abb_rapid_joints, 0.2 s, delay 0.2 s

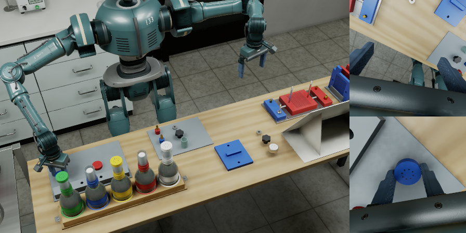R joints 61 74 -95 91 80 -58 54, 384 -451 823, 0 0 -100, -55 -83 0, 43. L joints 106 84 -92 110 -84 102 -136, 371 420 1119, 1 0 -100, 29 -96 1, 110. Torso joints 472. Base. Camera 1576 -303 2169, -69 22 -69, 33 94 -3
T_ROB_R: MoveAbsJ [61.3,73.7,-95.0,91.0,80.3,-57.9,53.9], vmax, fine, tool0;
T_ROB_R: g_MoveTo 42.7;
T_ROB_L: MoveAbsJ [105.7,84.1,-91.6,110.4,-83.6,101.9,-136.1], vmax, fine, tool0;
T_ROB_L: g_MoveTo 110.0;
Set_torso [471.6];
Set_base [0.0,0.0,0.0];

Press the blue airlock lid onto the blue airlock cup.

T_ROB_R: MoveAbsJ [68.2,75.2,-89.4,95.8,82.2,-70.4,55.3], vmax, fine, tool0;
T_ROB_R: g_MoveTo 33.1;
Set_base [0.1,0.0,0.0];
